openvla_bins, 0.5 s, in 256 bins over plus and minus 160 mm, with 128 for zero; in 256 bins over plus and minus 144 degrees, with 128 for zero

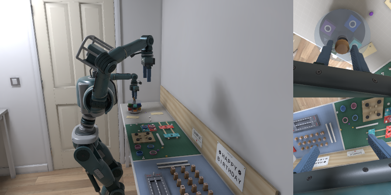R 2 -116 1270, 0 96 28, -19 -27 94, 110. L -121 -2 2170, 0 96 28, 53 24 -82, 41. Base. Camera 1551, 0 -96 -27

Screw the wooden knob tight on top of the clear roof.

128 128 128 128 128 128 255 128 130 129 128 76 113 94 128 128 128
